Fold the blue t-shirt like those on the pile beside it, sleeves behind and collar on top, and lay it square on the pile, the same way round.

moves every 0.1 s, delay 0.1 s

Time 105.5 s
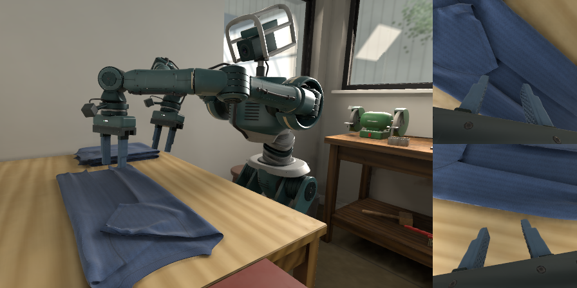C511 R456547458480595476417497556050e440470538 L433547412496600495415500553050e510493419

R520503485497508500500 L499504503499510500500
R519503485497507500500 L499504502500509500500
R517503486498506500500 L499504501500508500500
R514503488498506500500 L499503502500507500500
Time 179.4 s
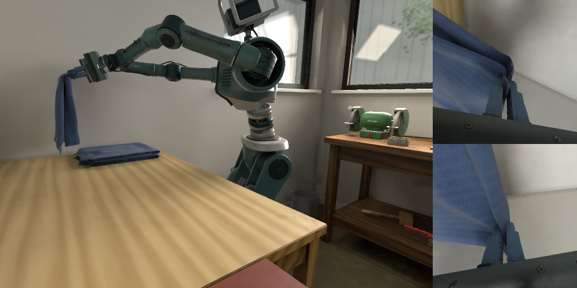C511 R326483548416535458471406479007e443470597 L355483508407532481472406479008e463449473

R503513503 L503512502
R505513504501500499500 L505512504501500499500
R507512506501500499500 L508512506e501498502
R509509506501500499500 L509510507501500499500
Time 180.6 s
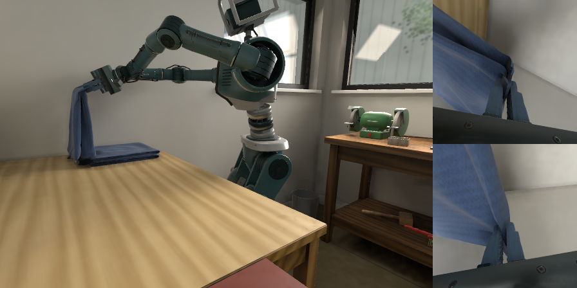C511 R338497556419543460465410475007e448472616 L366497517410540483465410474008e463449473

R514511510502500498500 L514512511502499498500
R515513511502500497500e509498516 L515513511502500498500
R515514512e510498517 L516514511502500498500
R516514512502500498500 L516515511502500497500
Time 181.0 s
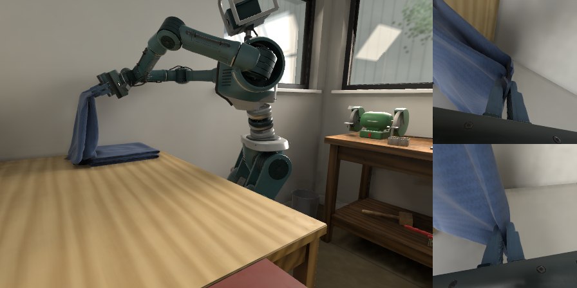C511 R344502561420547462462412472007e452471623 L372502521411543484462412473008e463449475

R517516512502500497500 L517516513502500497500
R518517513502500497500 L518517513502500497500
R518518513502500497500 L519518514502500497500
R519519514503500496500 L519518514503500497500
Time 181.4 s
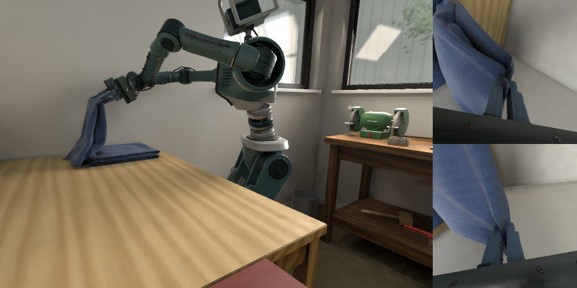C511 R351509566422551463459414470007e457473630 L380509527413547485458414470008e462451476

R519519514503500496500 L518518514503500497500
R519519514502500497500 L519520514502500497500
R519520514502500497500 L519520514502500497500e497514503
R519520514502500497500 L519520514502500497500e497515503
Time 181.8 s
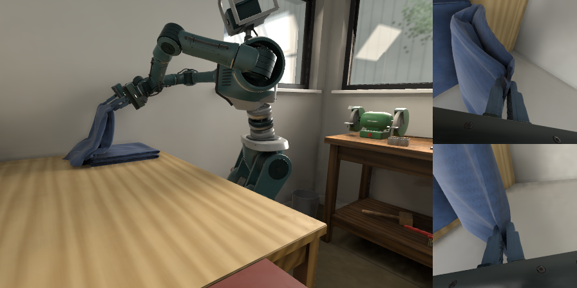C511 R360517572425556465454417467007e462474636 L388517533415552487455417467008e461455479

R518520513503500497500 L518521513503500497500e498513504
R518520513503500497500 L518520513503500497500e499510506
R517520513502500497500 L518520513502500497500e499511508
R517520512502500497500 L517520513502500497500
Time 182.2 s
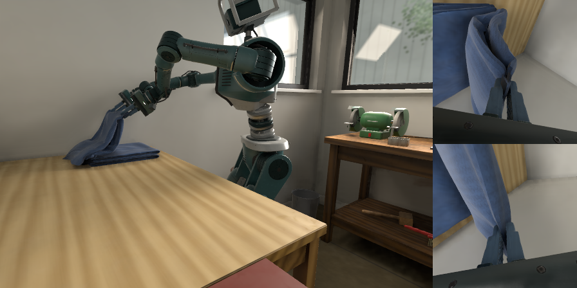C511 R368526578427560467451421464007e467476641 L396526538418556489451421464008e461461481

R516520511502500497500 L516519512502500497500
R516519511502500497500 L516519511502500497500e499515504
R515518511502500497500 L515518510502500497500e498520503
R513517510 L514517510502500498500e499518502
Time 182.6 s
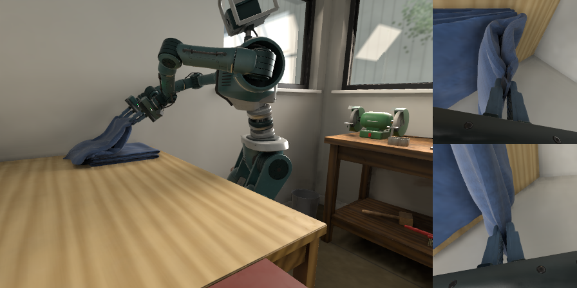C511 R375534583430564469448424462007e471478644 L403534544420560490447424462008e460467484

R512516509501500498500 L512516509502500498500
R512515509502500498500 L512515509
R510512508502500498500 L510513508501500498500
R509512507501500498500 L510512507502500498500
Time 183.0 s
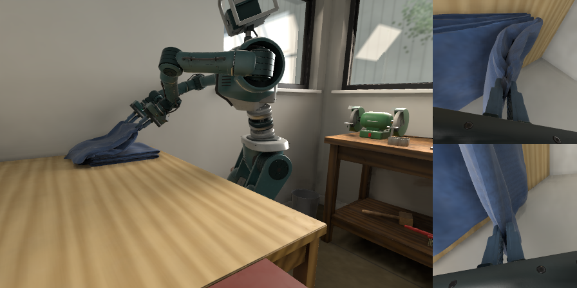C511 R380540587432567470446426460007e474479647 L408541548422562492446426461008e460472486

R508511505501500498500 L508510505502500498500
R508510505501500498500 L508510505
R507508505501500498500 L507509505501500498500
R506507505 L506507504
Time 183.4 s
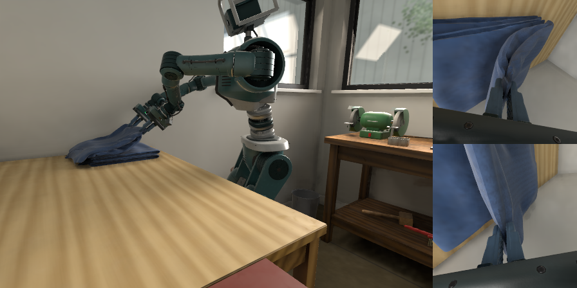C511 R383545589434569471443428459007e476480648 L411545550423564493444428459008e461475488

R503504503501500499500 L503504502
R501502501
hold
hold
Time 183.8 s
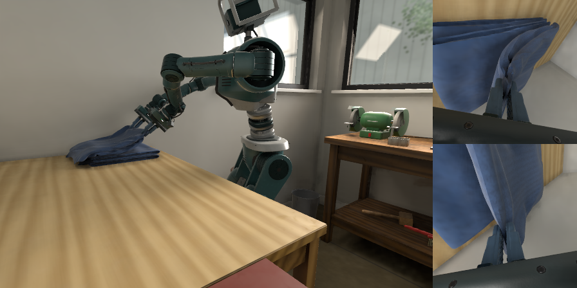C511 R384546590435570471443430458007e476480648 L412547551424565493443429459008e461476488

hold
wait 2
R502502501500501501500 L503502502501500500500
R503505502 L506504503501500499500
R505506504 L507506504
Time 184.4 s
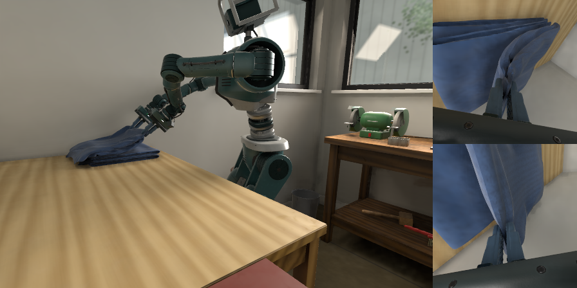C511 R385548591434570472443429459007e477481648 L414548551424565493443429458008e461476489

R506507505 L507507505e501511501
R508508506501500499500 L508508506501500500500e501516499
R508509506 L508509506e502514502
R508509506 L508509506e502510503
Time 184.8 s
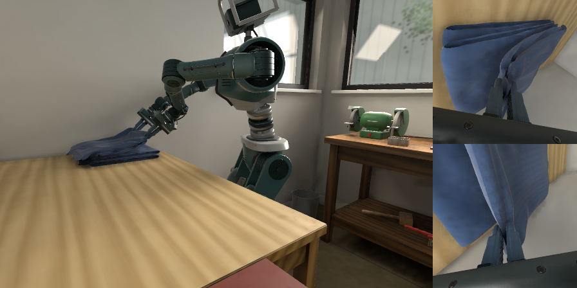C511 R388551593434570472442430458007e479481649 L417551554425566494442430458008e461481489

R508510506 L508509506500500499500
R508510506500500499500 L508510505
R506508505 L507509505501500499500
R507510505501500499500 L507510505
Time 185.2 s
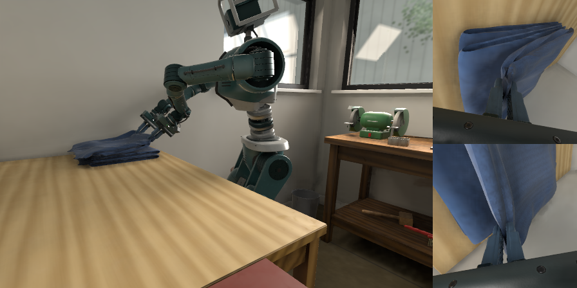C511 R391554595435571472442430458007e481482650 L420554556425566494442431458008e462484491

R506510505 L507509505
R506508504 L506508504
R505507504e501499500 L505508503e503512501
R504507503 L505508503501500499500e503514499
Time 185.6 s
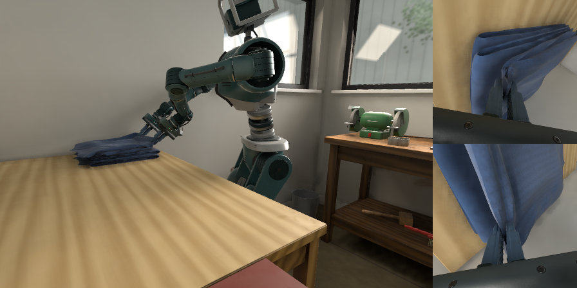C511 R394558597435571473442431458007e482483651 L422558557426566494441431458008e463487493

R503507503501500499500 L504507503e502511499
R503507502 L503505502e501507500
R503504502 L503504502
R502502501
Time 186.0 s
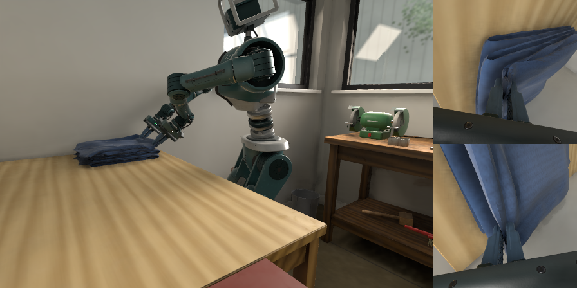C511 R395561598436572473441432457007e482483651 L424561559426567495441432457008e464492493

hold
hold
hold
R500500501500500500517 L501500500500500499516
R500500502
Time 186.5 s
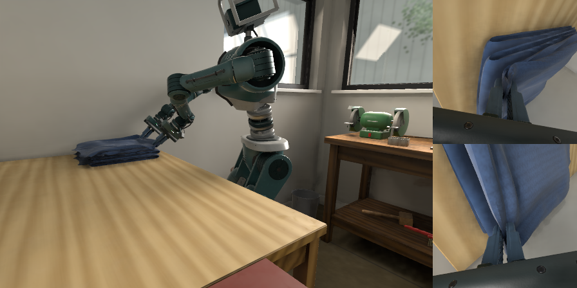C511 R395561598436572473441432457007e482483651 L424561559426567495441432457009e464492493

L500499500
hold
R500499500
hold
